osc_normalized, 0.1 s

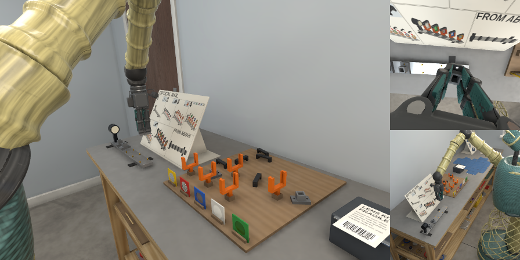R 710 75 1014, -1 0 -100, -60 -80 1, 21. Base. Camera -7 -617 1284, 81 50 -30, 50 -86 -8

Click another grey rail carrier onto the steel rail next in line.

[0.031, 0.145, -0.020, 0.003, -0.003, 0.044, 1.00, 0.000, 0.000, 0.000]
